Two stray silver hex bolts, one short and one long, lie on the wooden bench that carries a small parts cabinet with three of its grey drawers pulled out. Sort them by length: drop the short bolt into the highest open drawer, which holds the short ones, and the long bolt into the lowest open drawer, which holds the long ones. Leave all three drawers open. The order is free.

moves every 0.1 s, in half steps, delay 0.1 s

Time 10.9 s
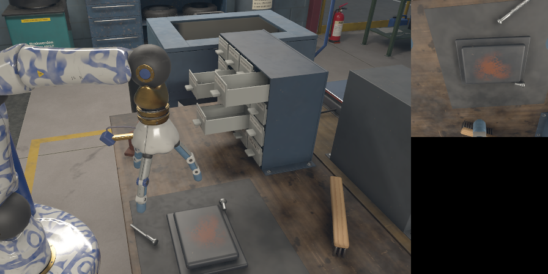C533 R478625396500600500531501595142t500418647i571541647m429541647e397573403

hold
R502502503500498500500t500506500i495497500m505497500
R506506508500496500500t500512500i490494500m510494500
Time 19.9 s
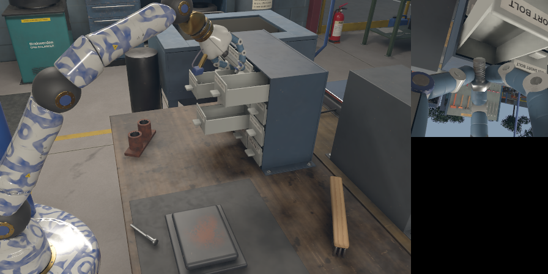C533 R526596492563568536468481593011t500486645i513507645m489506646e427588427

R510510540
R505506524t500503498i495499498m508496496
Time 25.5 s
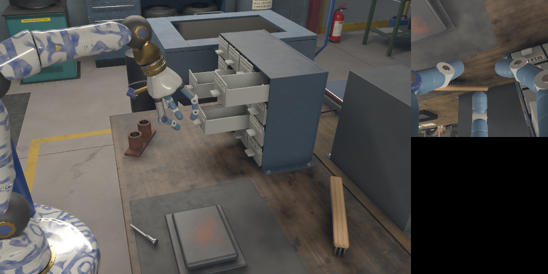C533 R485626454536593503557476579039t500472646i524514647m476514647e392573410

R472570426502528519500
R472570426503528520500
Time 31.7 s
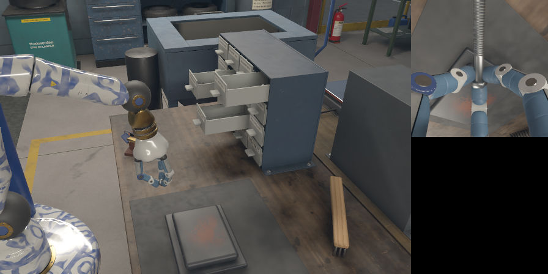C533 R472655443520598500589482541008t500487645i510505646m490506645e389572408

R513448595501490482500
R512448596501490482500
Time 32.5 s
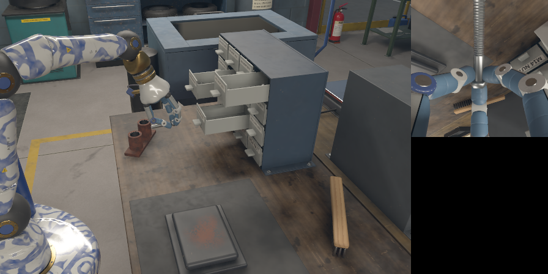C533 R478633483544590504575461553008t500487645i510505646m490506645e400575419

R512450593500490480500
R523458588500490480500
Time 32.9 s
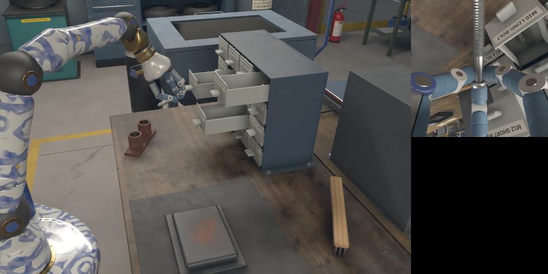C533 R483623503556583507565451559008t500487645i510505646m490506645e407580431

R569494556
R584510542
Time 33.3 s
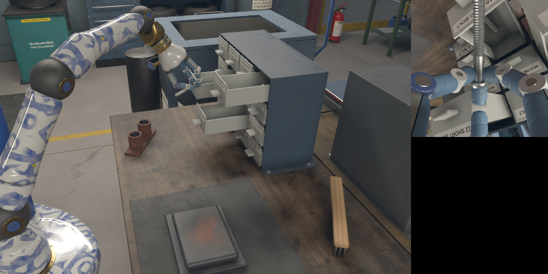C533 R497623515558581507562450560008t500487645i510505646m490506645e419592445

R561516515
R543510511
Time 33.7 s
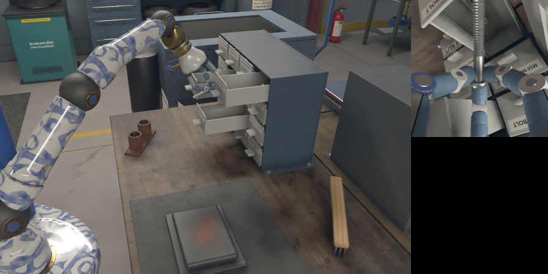C533 R509626518558581507562449560008t500487645i510505646m490506645e426601451

hold
R500498500502500499500
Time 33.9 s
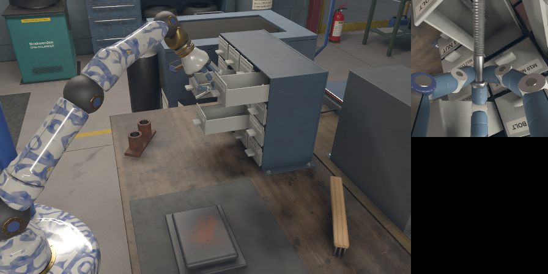C533 R510626518559581508562449560008t500487645i510505646m490506645e427601452

hold
hold
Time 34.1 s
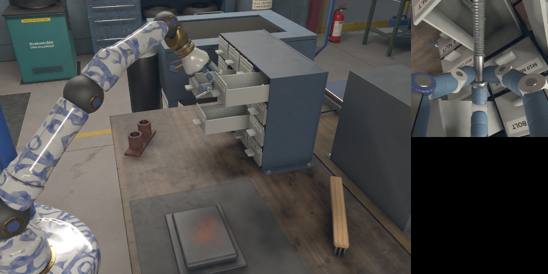C533 R510626519559580508562449560008t500487645i510505646m490506645e426601451

R503506500
R510516503
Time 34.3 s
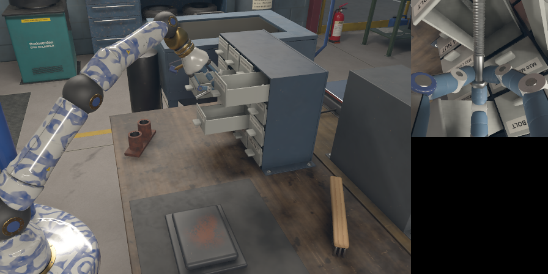C533 R510626519559580508562449560008t500487645i510505646m490506645e426601451

R516534505
R522546509
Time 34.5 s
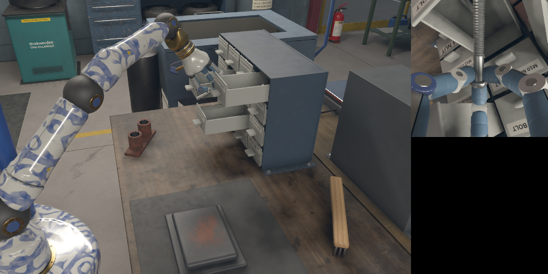C533 R511628519559580508562449560008t500487645i510505646m490506645e427602451

R524552509
R526554508
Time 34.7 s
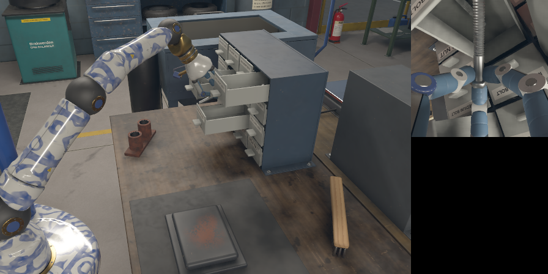C533 R513634520559580508562449560008t500487645i510505646m490506645e429603452

R523550508t500509495i487493493m511495494
R519542506
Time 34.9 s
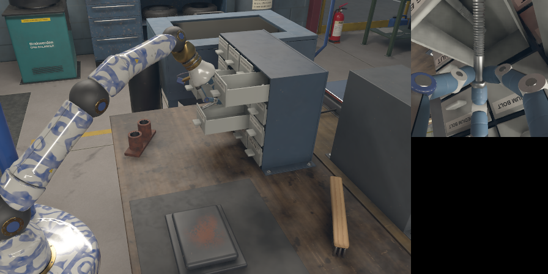C533 R516640521559580508562449560008t500487645i510505646m490506645e430605453

R515530504
R511520502
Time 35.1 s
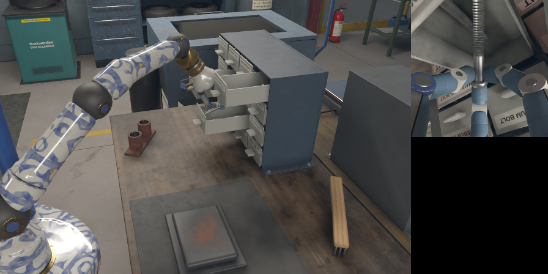C533 R518644522559580508562449560009t500487645i511506646m490506645e431607453

hold
hold
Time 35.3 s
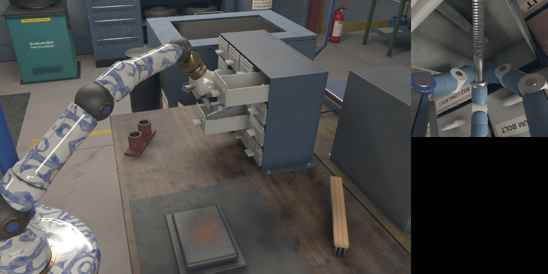C533 R519646522559580508562449560009t500487645i511506646m490506645e432607453

hold
hold
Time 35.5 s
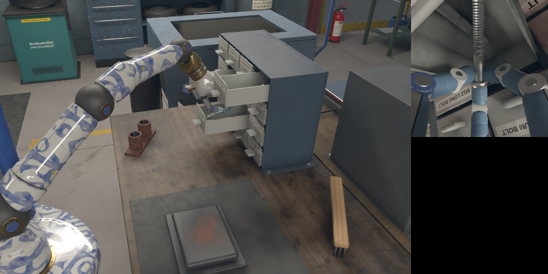C533 R519646522559580508562449560009t500487645i511506646m490506645e432607453

R500500500t500507496i490495494m508496496
Rt500502499i496498498m503499499
Rt500499500i501500500m499500500
Rt500499500i501501500m499501500
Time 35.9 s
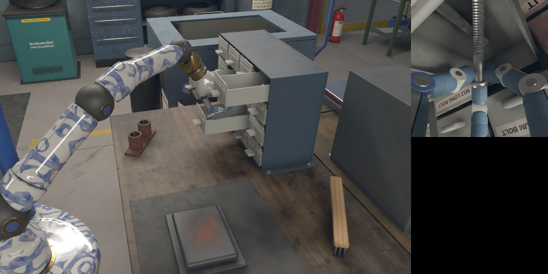C533 R519646522559580508562449560011t500486646i512506646m489506646e432607453

Rt500498500i501501500m498501500
Rt500498500i502501500
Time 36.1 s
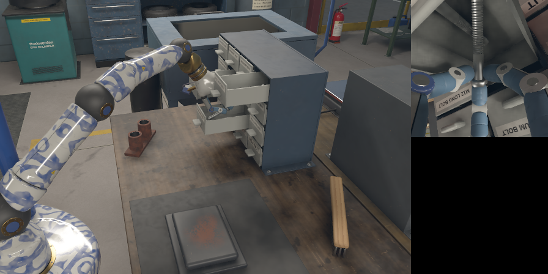C533 R519646522559580508562449560013t500485646i512506646m488507646e432607453

Rt500494500i506504500m495503500
Ri506504500m494503500
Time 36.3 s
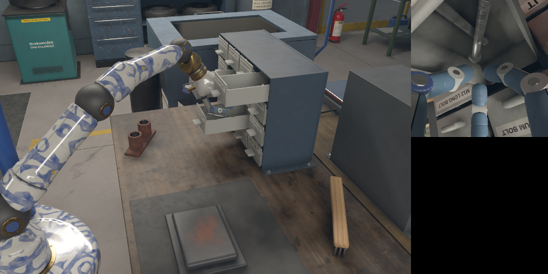C533 R519646522559580508562449560016t500483646i514507646m487508646e432607453

Ri505504500m494503500
Rt500498501m496502501
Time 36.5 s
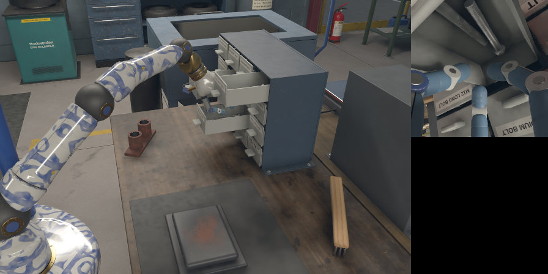C533 R519646522559580508562449560025t500479646i518510646m483510646e432607453

hold
Rm499501501
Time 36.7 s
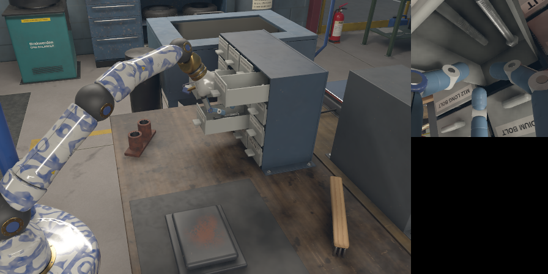C533 R519646522559580508562449560028t500478647i519511646m481511647e432607453

Ri501500500
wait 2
R496492498
R490482497
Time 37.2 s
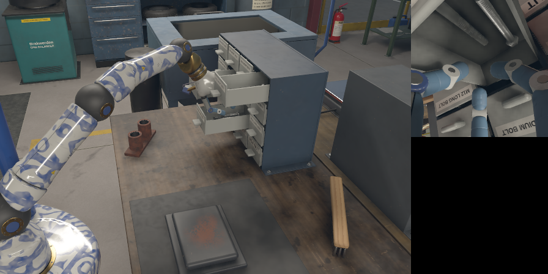C533 R519646522559580508562449560028t500478647i519511646m481511647e432607453

R484466495
R478452494
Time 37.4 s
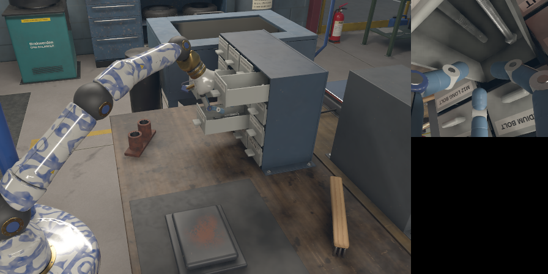C533 R517642521559580508562449560028t500478647i520511646m481511647e431606453

R473440490
R467434489
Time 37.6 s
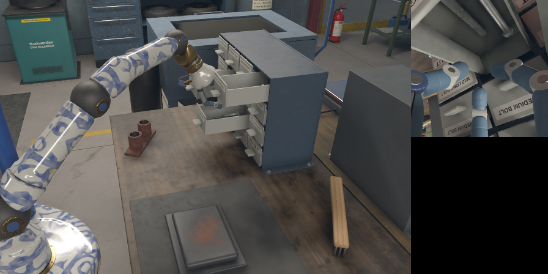C533 R515636520559580508562449560028t500478647i520511646m481511647e429603452

R456436488
R444446485
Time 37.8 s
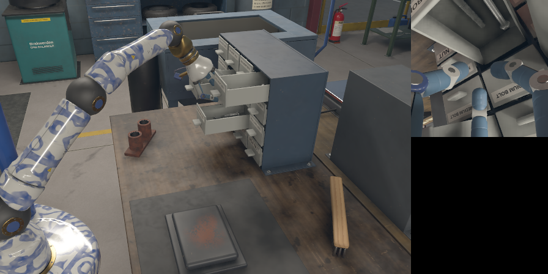C533 R510629519559580508562448560028t500478647i520511646m481511647e426600451

R423456477
R409464471t500497500i502501500m498501500
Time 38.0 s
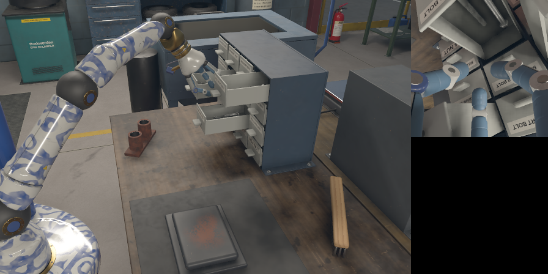C533 R503625517559580508561448560028t500478647i520511646m481511647e421593446

R400468470t500491500i507504500m493504500
R399470471498500501500t500486500i511507500m488507500
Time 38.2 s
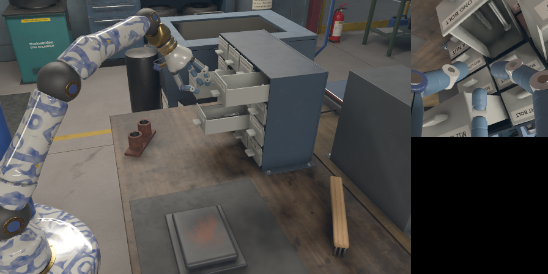C533 R492621514560580509561448559033t500475647i521512646m479512647e413586440

R403472473t500484500i515509500m485509500
R410474472498500501500
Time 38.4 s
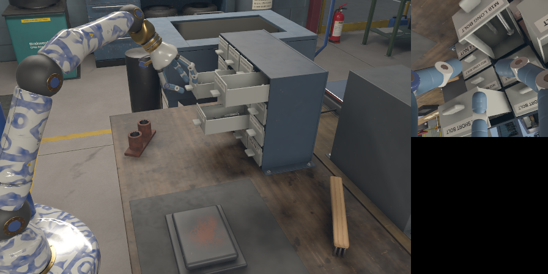C533 R482618511560580508561448560052t500465647i529517646m471517647e406581434

R423478477i507504500
R440482483
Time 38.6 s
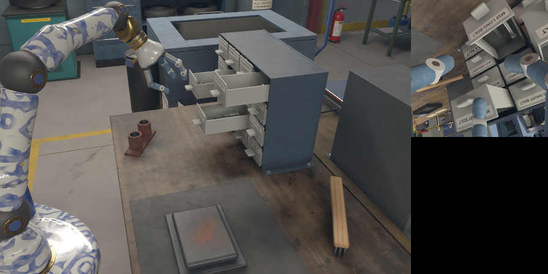C533 R473616508560580508561448560065t500460647i535520646m465520647e401578430

R460488490
R475494493
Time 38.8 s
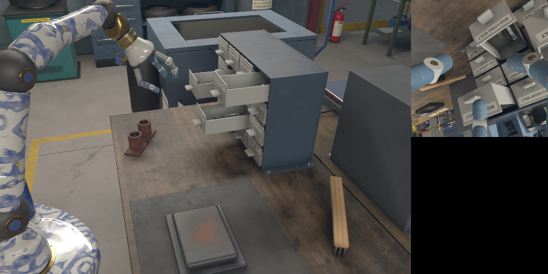C533 R469614507560580508561448560066t500459647i536521646m464521647e399577427

R490498497
R497498500
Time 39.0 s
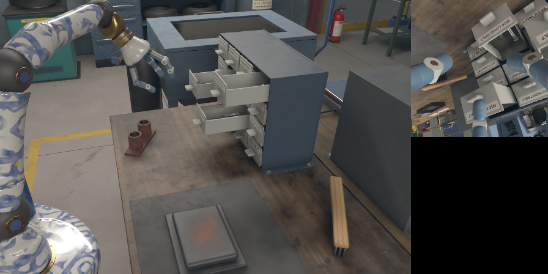C533 R467614506559580508561448560066t500459647i536521646m464521647e398576427

hold
hold
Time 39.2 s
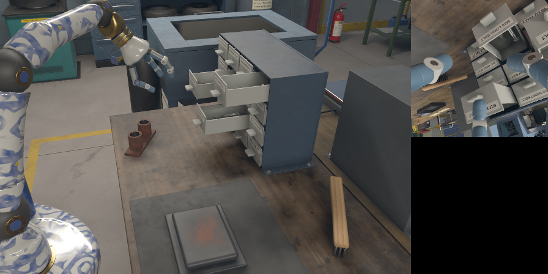C533 R467614506559580508561449560066t500459647i536521646m464521647e398577427

hold
hold
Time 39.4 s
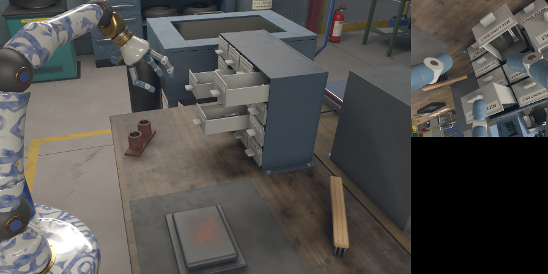C533 R467614506559580508561449560066t500459647i536521646m464521647e398577427

hold
hold
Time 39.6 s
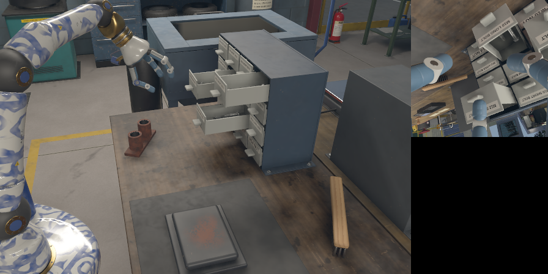C533 R467614506559580508561449560066t500459647i536521646m464521647e398577427

hold
hold
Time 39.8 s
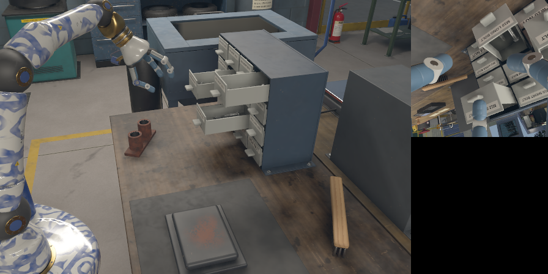C533 R467614506559580508561449560066t500459647i536521646m464521647e398577427

done
